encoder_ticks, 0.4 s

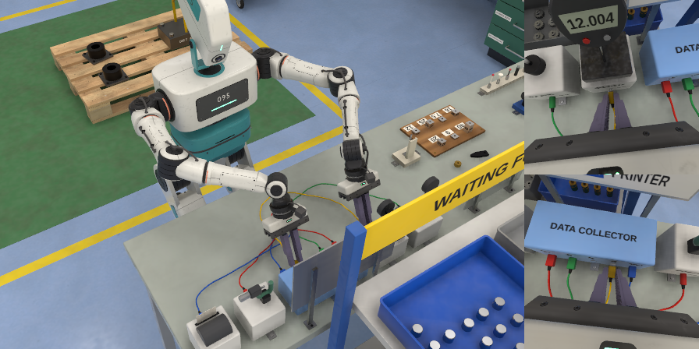R joints 100 14 -107 65 -96 67 -123, 672 -101 54, 41 -3 -91, -7 -100 0, 17. L joints 98 24 -105 64 87 -63 40, 690 171 52, 42 -2 -91, -6 -100 0, 12. Torso joints 310. Base. Camera 1410 -738 1412, -57 40 -71, 59 81 -1
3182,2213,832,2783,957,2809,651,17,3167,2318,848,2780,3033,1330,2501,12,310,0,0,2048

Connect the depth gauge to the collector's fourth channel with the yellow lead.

3164,2189,831,2718,943,2780,621,0,3146,2288,859,2708,3025,1358,2467,0,310,-1,0,2048
